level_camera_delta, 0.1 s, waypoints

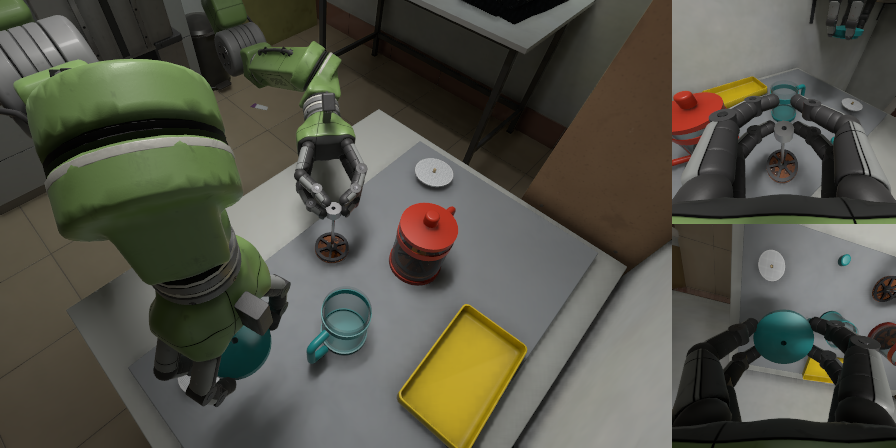R -87 386 132, 0 100 0, 49 0 87, 54, tips 19 -35 146, 18 35 146, -18 35 146, -18 -36 146. L 14 448 361, 14 24 -96, -99 0 -14, 11, tips 18 14 145, 18 -13 145, -18 -17 147, -18 18 146. Base. Camera 600, 3 81 59, 100 -4 0

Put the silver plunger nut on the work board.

R499500500500501499485t500507499i500488498m500488498r500513498 L500489501500500500501t500500501i500500500m500506498r500494498 B501500500
